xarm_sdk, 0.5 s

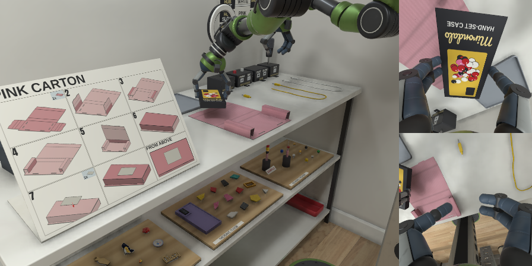R 478 -298 206, 11 -1 -99, -33 -94 -3, 44, tips 0 -31 129, 12 30 130, -12 30 130. L 586 -48 84, 4 0 -100, 72 70 3, 83, tips 0 51 145, 12 -50 147, -12 -50 146. Base. Camera -123 840 429, 60 -69 -40, -76 -65 0
right.set_servo_cartesian([478.1, -298.2, 206.1, -178.3, -6.4, -19.4])
right.set_gripper_position(297)
right.move_thumb(0.0, -30.7, 129.4)
right.move_index(11.5, 30.3, 130.5)
right.move_middle(-11.5, 30.5, 130.3)
left.set_servo_cartesian([585.8, -47.7, 84.4, 178.3, 1.8, 134.1])
left.set_gripper_position(563)
left.move_thumb(0.0, 50.8, 145.5)
left.move_index(11.5, -49.6, 146.5)
left.move_middle(-11.5, -49.9, 146.5)
base.move(0.0, 0.0, 0.0)

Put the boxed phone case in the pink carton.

right.set_servo_cartesian([478.9, -298.5, 202.5, -178.3, -6.1, -19.5])
right.set_gripper_position(298)
right.move_thumb(0.0, -30.8, 129.3)
right.move_index(11.5, 30.1, 130.5)
right.move_middle(-11.5, 30.3, 130.2)
left.set_servo_cartesian([575.5, -47.9, 75.5, 178.5, 1.5, 136.3])
left.set_gripper_position(461)
left.move_thumb(0.0, 34.7, 145.4)
left.move_index(11.5, -34.4, 146.4)
left.move_middle(-11.5, -37.0, 146.4)
